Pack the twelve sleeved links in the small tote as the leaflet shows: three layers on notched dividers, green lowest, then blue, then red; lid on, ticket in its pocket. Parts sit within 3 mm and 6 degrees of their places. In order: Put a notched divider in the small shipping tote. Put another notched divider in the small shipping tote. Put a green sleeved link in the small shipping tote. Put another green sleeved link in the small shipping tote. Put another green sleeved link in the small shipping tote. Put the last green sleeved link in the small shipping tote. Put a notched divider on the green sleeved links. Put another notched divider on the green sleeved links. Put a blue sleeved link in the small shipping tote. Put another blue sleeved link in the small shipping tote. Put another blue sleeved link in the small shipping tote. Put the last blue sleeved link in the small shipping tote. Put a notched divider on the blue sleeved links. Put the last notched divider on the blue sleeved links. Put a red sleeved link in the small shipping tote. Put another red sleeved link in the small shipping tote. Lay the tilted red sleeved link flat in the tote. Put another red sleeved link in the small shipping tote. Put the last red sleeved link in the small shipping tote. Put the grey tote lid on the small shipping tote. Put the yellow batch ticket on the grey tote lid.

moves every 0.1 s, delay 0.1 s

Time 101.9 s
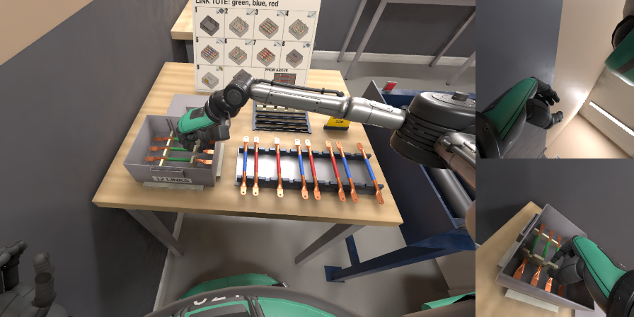C554 R471607337493600500401493512003t515534624i516561626m507543565r491540559l479539555e576553307 L432570261532438572589546500021t515471624i521436626m504435625r488435622l472433610e436569159 E490549

R500497500t500499500l500500502e501495501
R500492500l500500502
R501483501500501500500m499500502r499500502
R504473501500502500500m499500502r499500502l500500502
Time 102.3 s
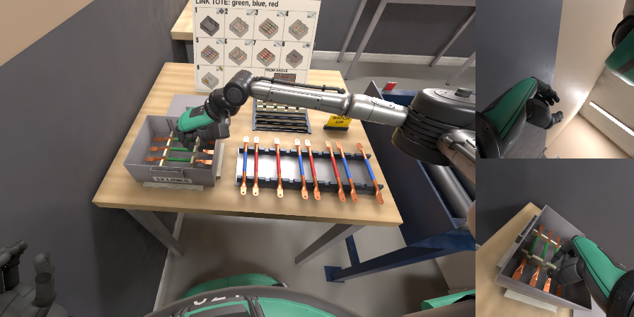C554 R470605337493600500401493512004t515533624i516561626m507543572r491540564l479539558e576552307 L432570261532438572589546500021t515471624i521436626m504435625r488435622l472433610e436570159 E490549

R510466507500506500500m500500502
R520466515500512500500r500500501
R527473521500517500500
R531483523500520500500m500500501
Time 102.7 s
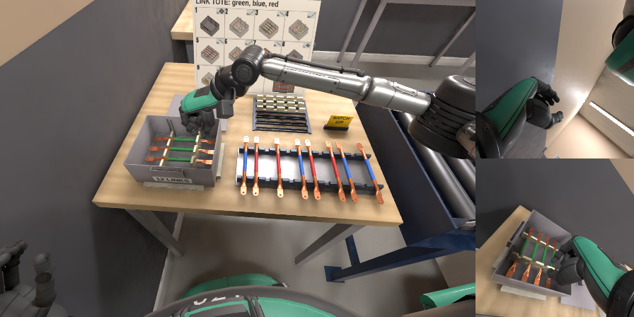C554 R477592343493600501404493526004t515533624i516561626m507543574r490540566l479539559e583546307 L432570261532438572589546500021t515471624i521436626m504435625r488435622l472433610e436570160 E490549

R531491524500520500500
R531497524500520500500e519492492
R531501524500520500500
R531504524500521500500
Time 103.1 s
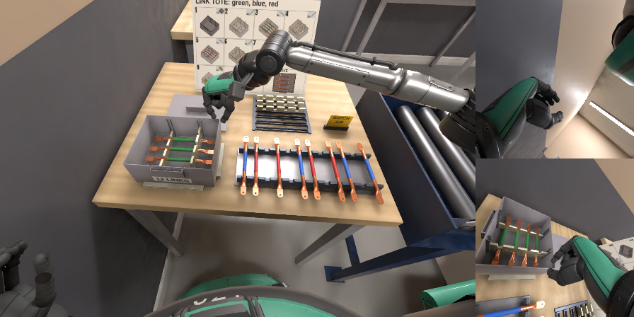C554 R490590353493600503415493552004t515533624i516561626m507543574r490540566l479539559e590543303 L432570261532438572589546500021t515471624i521436626m504435625r488435622l472433610e436570159 E490549

R531505524500521500500
R531506524501520500500
R531508524501520499500
R531509524500520499500
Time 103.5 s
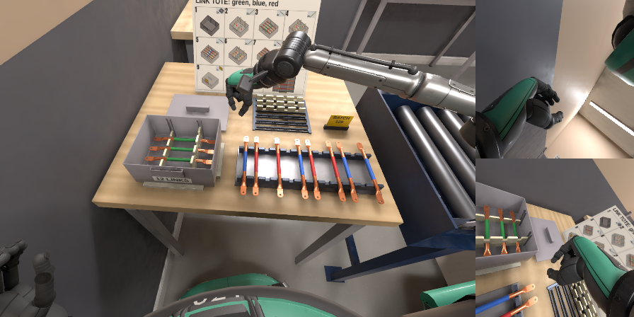C554 R500592361494600505430492571004t515533624i516561626m507543574r490540566l479539559e594543301 L432570261532438572589546500021t515471624i521436626m504435625r488435622l472433610e436569159 E490549

R531509525500520500500
R531510524500520500500
R531511524501521500500
R531510524501521500500e501500499
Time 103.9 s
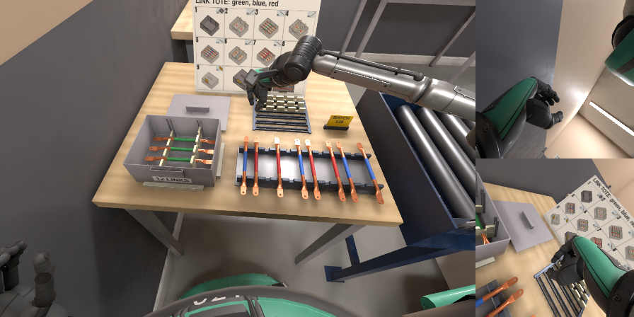C554 R514596373496600506457493590004t515533624i516561626m507543574r490540566l479539559e597545299 L432570261532438572589546500021t515471624i521436626m504435625r488435622l472433610e436569159 E490549

R531510524501520500500
R531511524500520499500
R530513523500520499500
R529513523500519500500
